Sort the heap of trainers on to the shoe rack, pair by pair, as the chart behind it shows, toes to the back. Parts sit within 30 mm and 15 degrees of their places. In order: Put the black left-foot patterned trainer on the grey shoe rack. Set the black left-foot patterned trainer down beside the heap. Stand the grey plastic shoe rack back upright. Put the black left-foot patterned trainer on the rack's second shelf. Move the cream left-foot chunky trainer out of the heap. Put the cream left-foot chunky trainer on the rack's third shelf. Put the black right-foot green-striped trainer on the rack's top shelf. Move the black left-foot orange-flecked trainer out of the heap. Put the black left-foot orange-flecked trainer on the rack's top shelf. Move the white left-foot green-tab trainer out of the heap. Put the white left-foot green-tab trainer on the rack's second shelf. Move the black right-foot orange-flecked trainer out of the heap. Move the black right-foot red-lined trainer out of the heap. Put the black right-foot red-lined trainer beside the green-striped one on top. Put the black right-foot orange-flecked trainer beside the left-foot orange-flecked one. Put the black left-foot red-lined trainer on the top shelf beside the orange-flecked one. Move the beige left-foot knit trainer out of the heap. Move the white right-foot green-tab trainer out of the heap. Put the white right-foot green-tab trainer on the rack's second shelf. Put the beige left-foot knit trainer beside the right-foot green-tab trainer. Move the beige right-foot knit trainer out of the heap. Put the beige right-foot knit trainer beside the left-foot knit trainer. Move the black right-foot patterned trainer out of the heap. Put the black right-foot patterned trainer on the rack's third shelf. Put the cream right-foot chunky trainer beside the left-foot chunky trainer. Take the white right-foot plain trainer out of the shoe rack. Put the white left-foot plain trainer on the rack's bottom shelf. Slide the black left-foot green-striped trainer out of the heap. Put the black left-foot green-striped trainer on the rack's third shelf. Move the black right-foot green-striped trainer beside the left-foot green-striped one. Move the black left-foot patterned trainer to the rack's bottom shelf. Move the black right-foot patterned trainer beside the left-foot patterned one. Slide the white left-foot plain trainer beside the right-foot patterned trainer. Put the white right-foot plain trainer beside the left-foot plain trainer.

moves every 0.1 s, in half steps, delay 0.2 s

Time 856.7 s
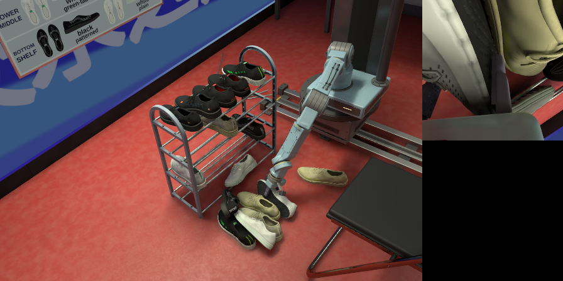C542 R532887566461590482425458450058e591774600

R508474506
R514454508
R517440511
R520440511
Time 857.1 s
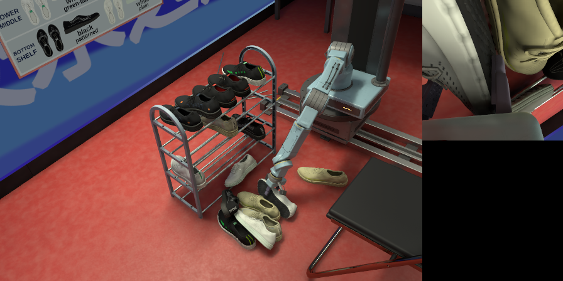C542 R533884567461590482425457449056e591768600

R517448511
R514462508
R507482504
hold
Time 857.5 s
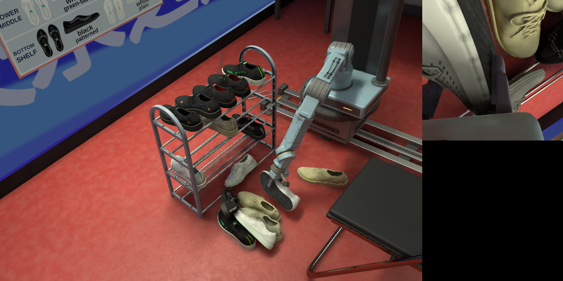C542 R537872569461590482425457450056e592755601

hold
hold
R513488518501500496500
R527476541507498490500
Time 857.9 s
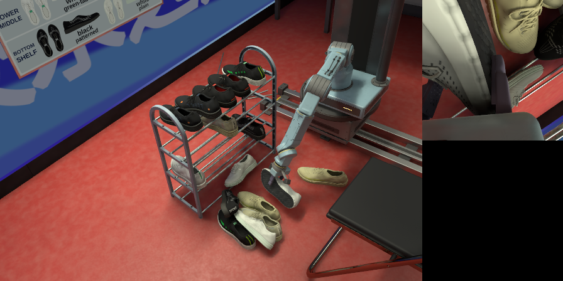C542 R537871569461590482425457450056e592755601

R544466566513498482500
R562466588520498475500
R571468602524498470500
R574474607527496465500e492444525
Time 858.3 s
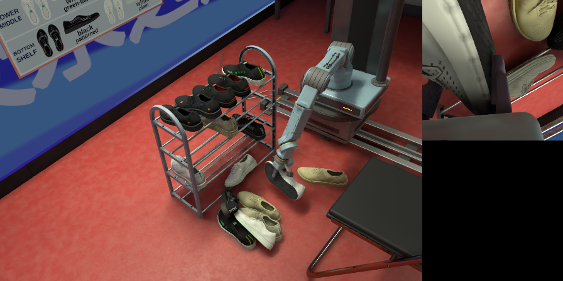C542 R546865583472596490421471445056e590742605

R574482610530496462500e487460524
R577488613531496460500e487476518
R578498614534496458500e486496511
R572504614535496456500e479514507
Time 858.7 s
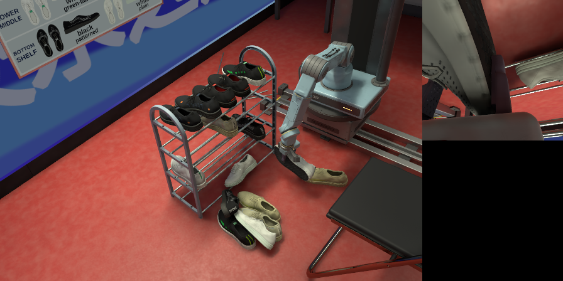C542 R562861606498599510420505440056e588733609

R567516617537496455500e470536504
R561524620535496456500e462556504
R554534619534496458500
R545540616532496459500
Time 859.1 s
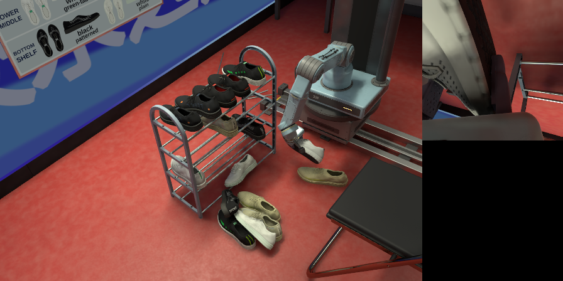C542 R577864630528589535430544444056e583740610

R533552612530496465500
R521560600524496470500
R511568565514498480500
R503570528506498492500
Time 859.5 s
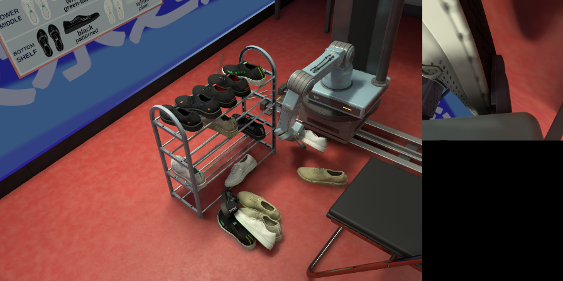C542 R584875654548570553447571454056e574760612

R500560508503500497500
R500542500
R500532500
R500528500500500500516
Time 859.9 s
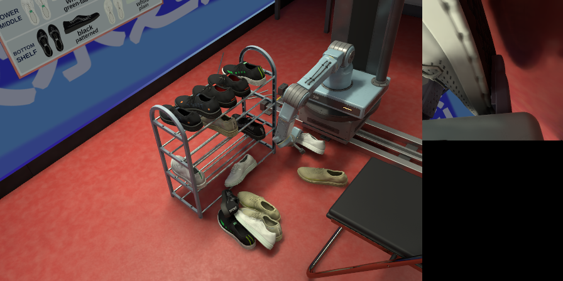C542 R585888658550566555450575456056e572775614

R500518500
hold
hold
R500498497
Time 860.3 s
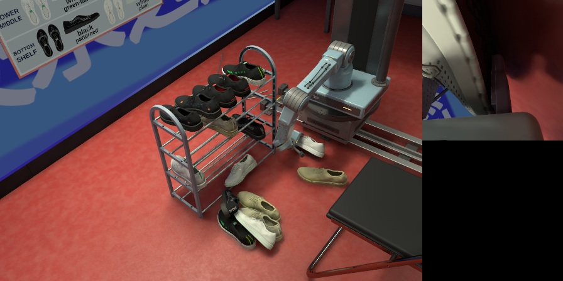C542 R585892658550566555450575456072e572779614

R490496487
R477494475
R470498468501500499500
R470504468504500496500
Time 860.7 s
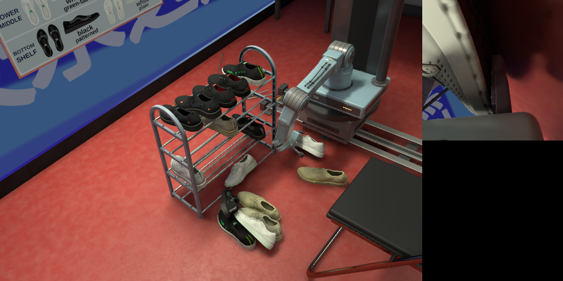C542 R582891655550566555450575456072e572778614

R474514472508498491500
R476522473511498491500
R473520470510500493500
R470512468504502496500
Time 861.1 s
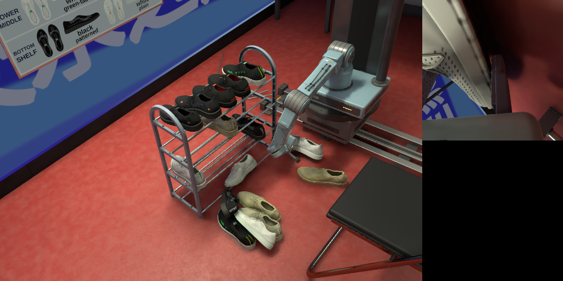C542 R577894649553560560454580460072e574785614

R474496472500502500500
R477480475
R483466480
R487464487
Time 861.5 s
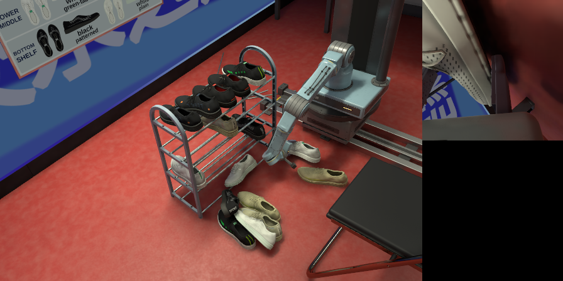C542 R571893642555557561457582463072e573788615

R493476493
hold
hold
hold
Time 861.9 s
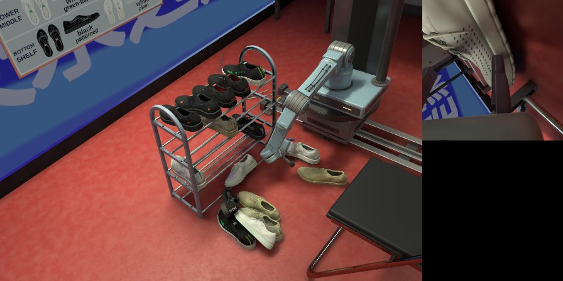C542 R569888640555558560456582462072e573783614

R507488496503492492500
R516474493506482483500
R523464491510472473500
R527458493513464465500
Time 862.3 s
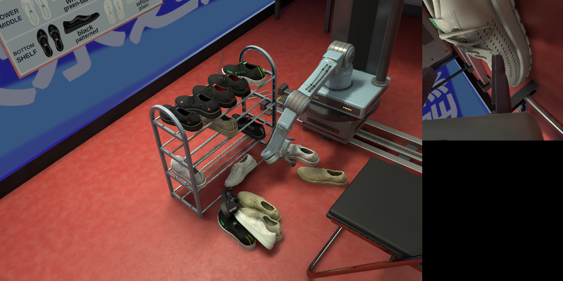C542 R571885640554553565463585462072e575783612

R528456491513460462500
R528456494514460460500
R527458496514458458500
R527462496514458458500
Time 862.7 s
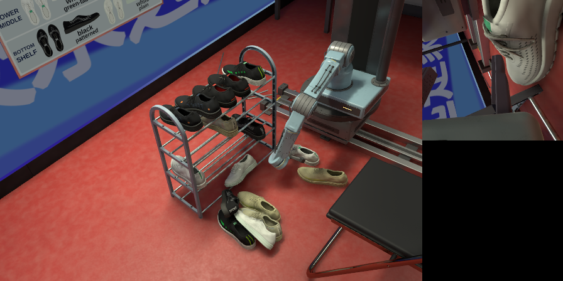C542 R577876638545533583498593464072e583784606

R525464497515458459500
R527466499515458459500
R525468497514458458500
R523472497513458459500
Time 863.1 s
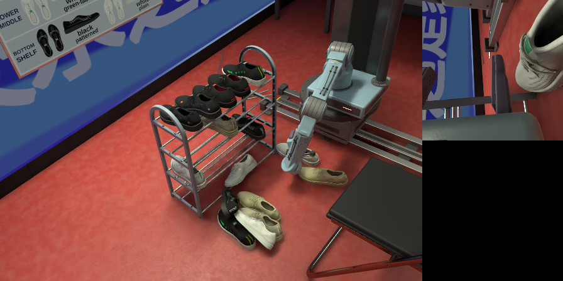C542 R582868638523512596537591480072e594784600

R524476499514458460500
R525478497514458460500
R525482497514460460500
R525486497514460460500
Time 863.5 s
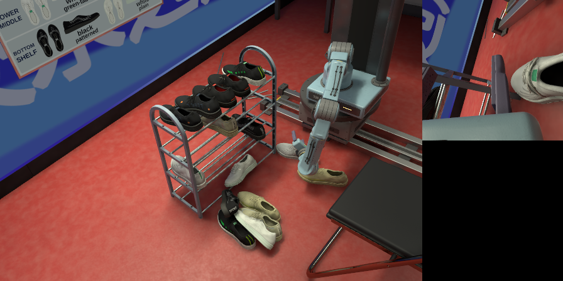C542 R588862637493500600565575505072e607783594

R527492499515458459500e555492484
R525496497513458459500e557490486
R528502497513458459500e561490487
R533506496514458460500e558494490
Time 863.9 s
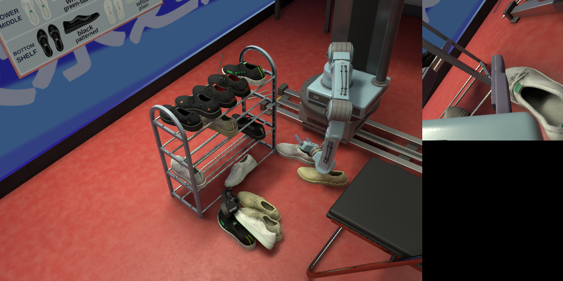C542 R593860637462496593579551534072e619781591

R534514497514460460500e555498493
R535522496513460459500
R538532496513460462500
R540540497511462463500
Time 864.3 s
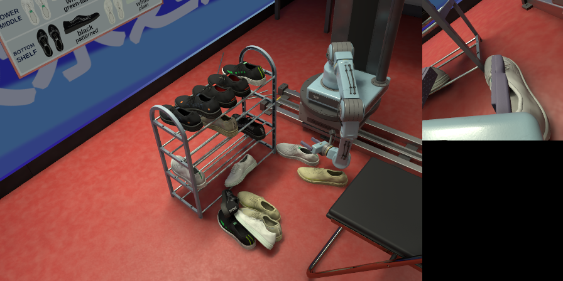C542 R600863635436504576575522562072e632780589

R534544497510470470500
R527540499507480479500
R516526499503490489500
hold
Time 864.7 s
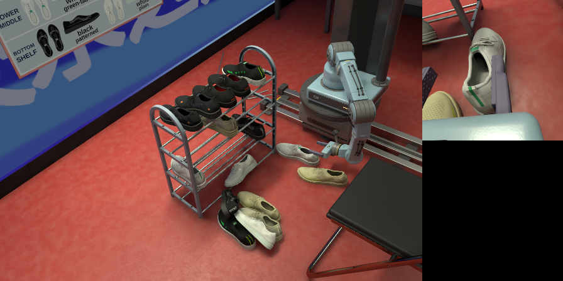C542 R608872635422514561561501579072e642785589

hold
hold
hold
R492518511500498500500
R483538520
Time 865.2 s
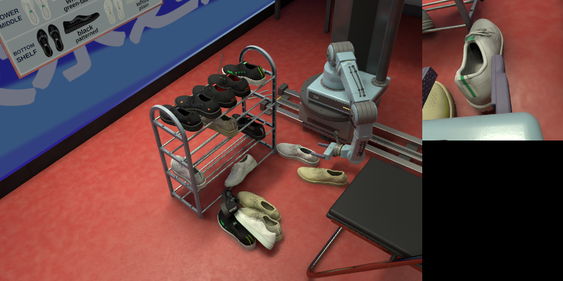C542 R609873635421516560560500580072e643785589

R477548523
R476546521
R477540517
R482534516
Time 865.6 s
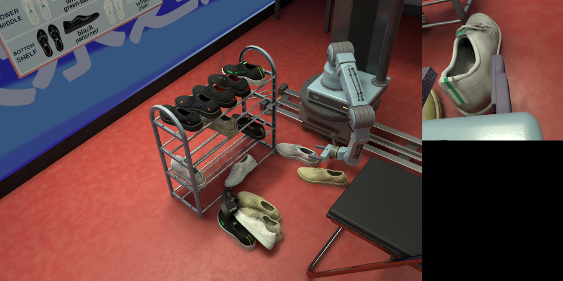C542 R605881638421516559560500580072e642792591

R484530513
R484526510500500500493
R487516504
R493506496500500500481
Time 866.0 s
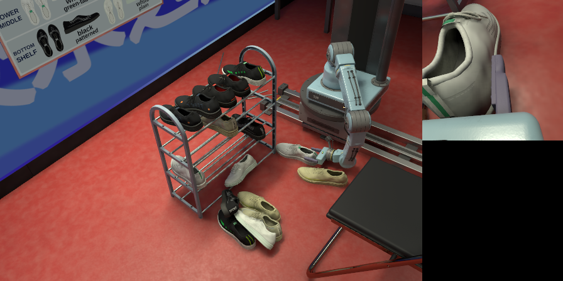C542 R601888641421516559560500580072e639800593

R494504494
R494504494501500501490
R496502496501500501490
R499500499500500503490
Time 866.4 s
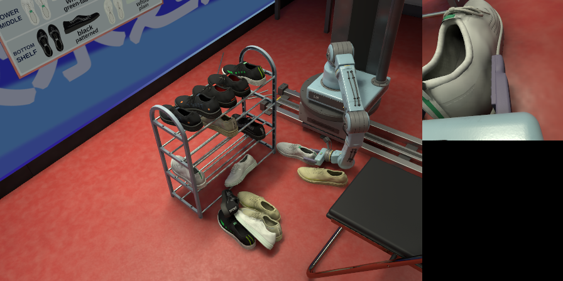C542 R600889641421516559560499580065e638801593

R503482503501500504490e496490496
R507460510501500504490
R514442517503500506490
R523434523503500506490
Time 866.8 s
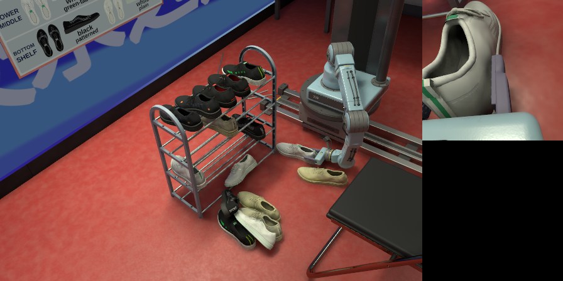C542 R600886642421516559559499581058e637798592

R524438524503500506490
R520450523501500504490
R511470514501500504490
hold
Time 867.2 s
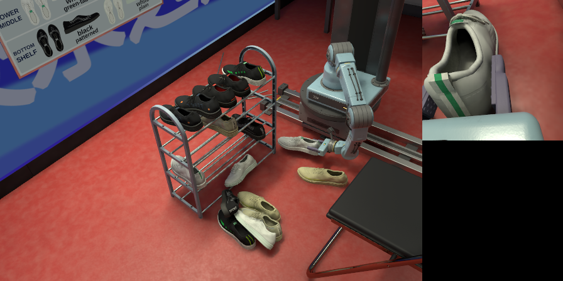C542 R605873647420513559559500581055e640790590

hold
hold
R514488489500500500500
R527474473501498499500
R525462443503496494500
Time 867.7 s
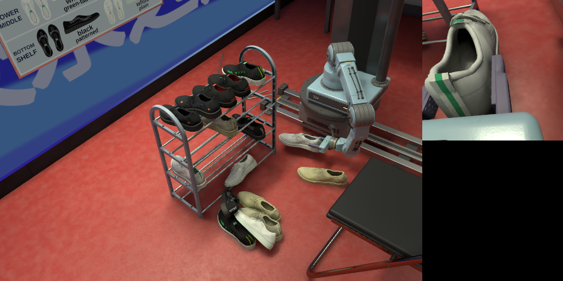C542 R605872647420512559559500581054e641788590

R511456418503494492500
R487458402503492492500e503428494
R464466397503490492500e489440494
R445472400503490494500
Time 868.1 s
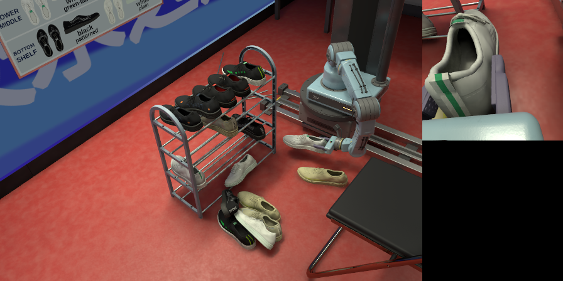C542 R609863633419516556556496583054e645774588

R433474405504490499500
R425474408504490501500
R421476415504492501500
R415472421504494504500
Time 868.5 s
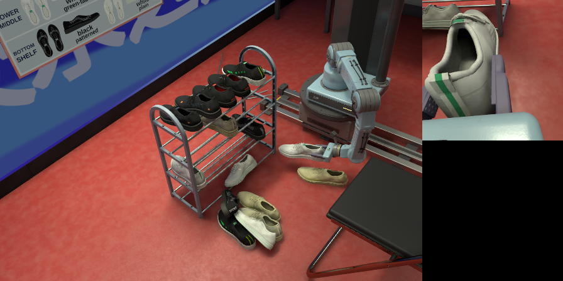C542 R597857612416518551550491586054e641766588

R411470425506496506500e466500500
R409468429507496507500e462502501
R405466434506498508500
R404464438506500508500
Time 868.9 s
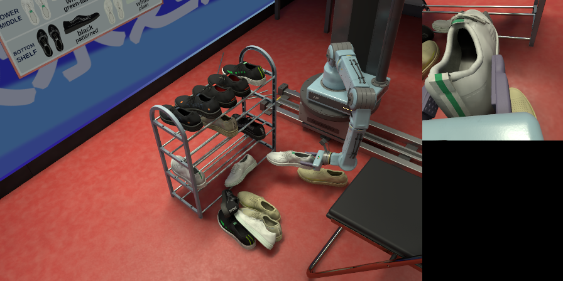C542 R578851595414514548547489587054e634765588

R405460442504502510500
R404458444504502510500
R405456448506502508500
R405452454506502508500
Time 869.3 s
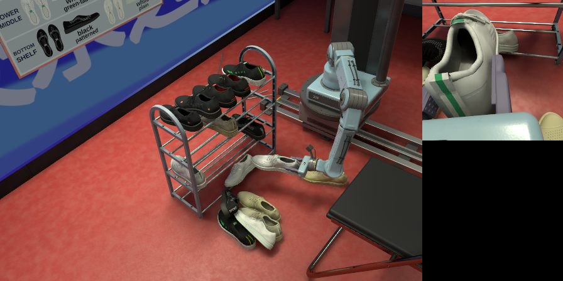C542 R558843582413507550549488587054e626769589

R412456461504502507500
R428462470503502506500
R449472480503502506500
R473486490
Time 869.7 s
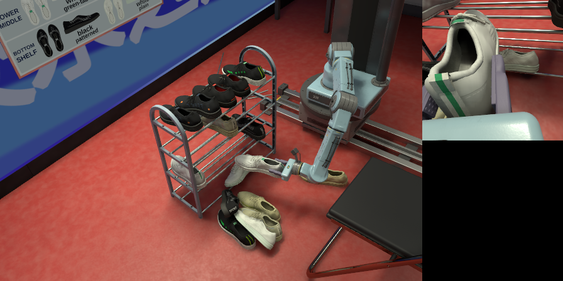C542 R540834573414502552551487585054e618772590

hold
hold
R500500500
R499498499
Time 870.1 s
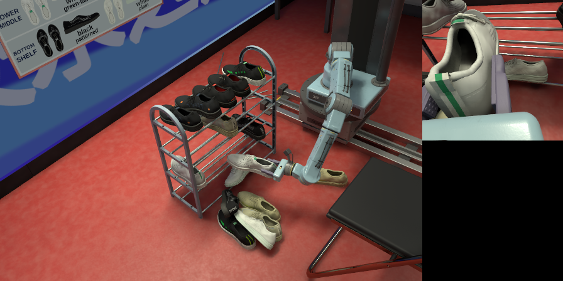C542 R533830571415500552552487584054e614775591

R497494497510500496500
R492488494518500490500
R467488504516500490500
R442492521510500496500
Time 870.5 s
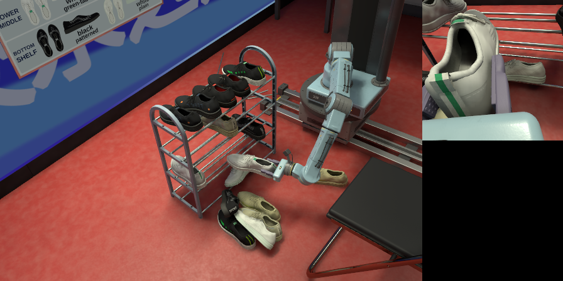C542 R533829570415500552551480583054e614775591

R428498533504500499500e449498517
R425500533
R424498534
R424500534
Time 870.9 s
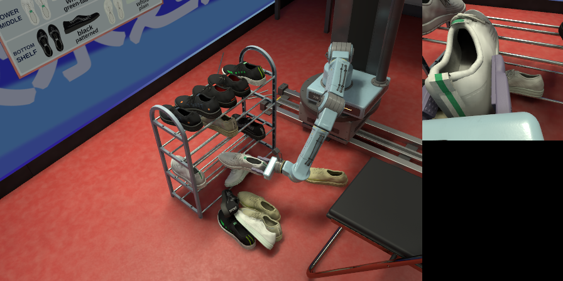C542 R518829576415501552551475582054e604775594

R424500537
R425502536
R424502534
R424500534
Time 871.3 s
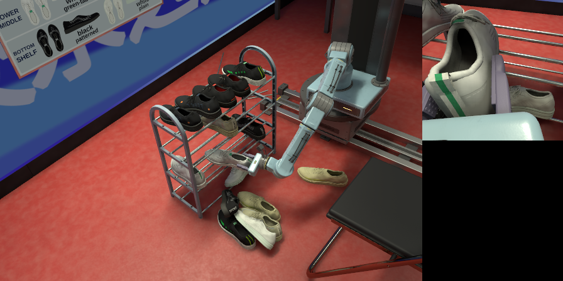C542 R502829584415501553551475582054e593778599

R425500536
R428502533
R439504527
R455508520
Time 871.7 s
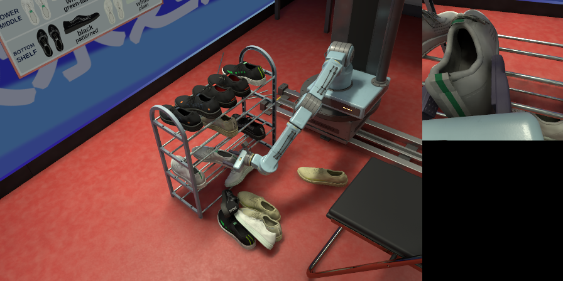C542 R486829591415501553551475582054e582784607

R476516510499498499500
R493524504499500496518
R500516500500500497500
hold
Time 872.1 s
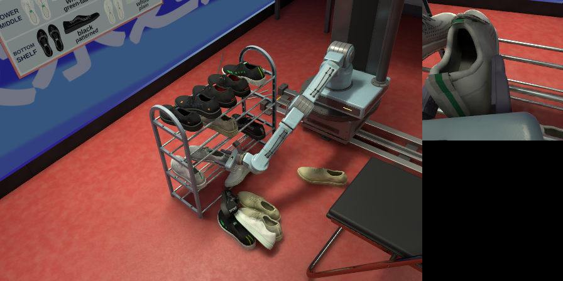C542 R479833594415503552550474583055e577790612

hold
hold
hold
R516506496500494500500
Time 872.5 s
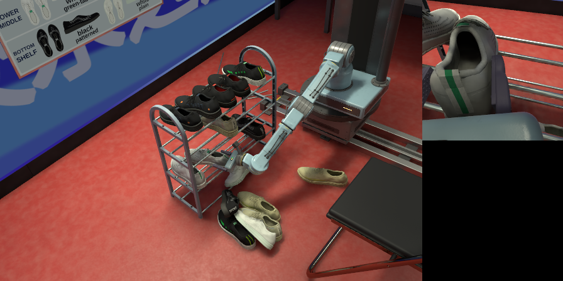C542 R479833594415503552550474583072e577790612

R528512491500486500500
R538516487500482500500e534450469
R538520484499480499500
R537520480499480499500
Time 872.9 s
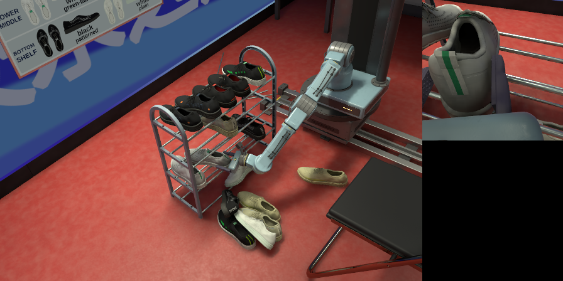C542 R484835592411502545543474586072e582783607

R531518480500482500500
R513508479
R493502476
R483502475
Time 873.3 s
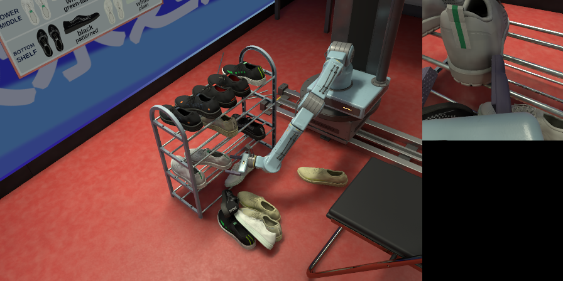C542 R490839588406503534532474591072e587780603

R483502475
R490502484501498499500
hold
hold
